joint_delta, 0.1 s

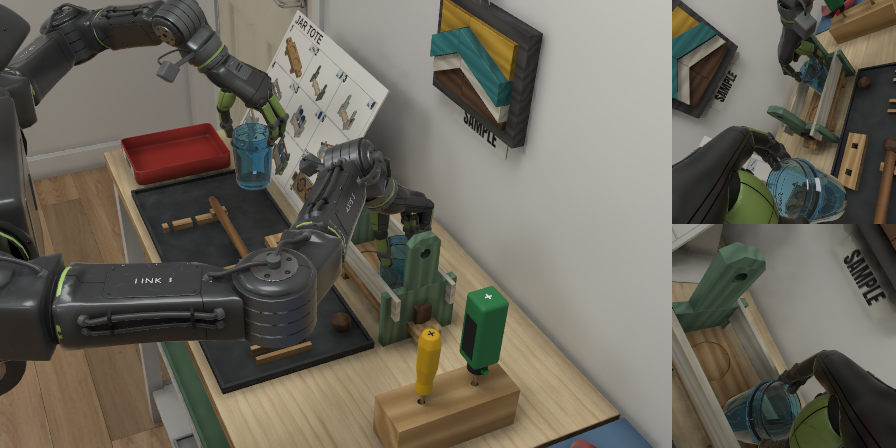R joints 90 20 -89 76 63 -62 28, 628 -36 129, 11 -16 -98, 85 52 1, 62, tips 15 11 124, 23 90 128, 6 85 126, -10 42 56, -22 41 51. L joints 90 64 -68 121 78 -77 22, 456 222 228, 11 12 -99, -83 56 -2, 59, tips 15 -9 124, 24 -82 125, 6 -83 125, -10 -42 56, -22 -42 51. Torso joints 379. Base. Camera 167 -993 916, 28 77 -57, 94 -33 2

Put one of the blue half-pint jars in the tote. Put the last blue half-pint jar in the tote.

R499499500499501500499485t500509499i500502500m500493499r500500500l500500500 L500499500499500499500485t501479498i499511499m500511498r500500500l500500501 B500500500
